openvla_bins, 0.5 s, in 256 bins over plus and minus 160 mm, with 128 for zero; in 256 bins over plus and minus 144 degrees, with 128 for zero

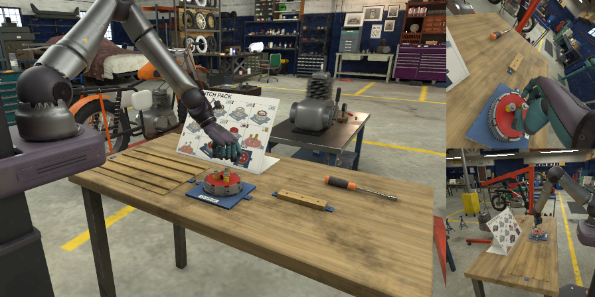R 11 45 1028, 2 94 34, 84 16 -52, 16, tips 17 25 106, 17 69 107, 6 44 74, -10 40 66, -21 39 59. Base. Camera 489, 0 -94 -34

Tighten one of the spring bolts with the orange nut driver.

128 127 128 128 128 128 43 128 128 128 128 128 128 128 128 128 128 128 128 128 128 128 128 128 128
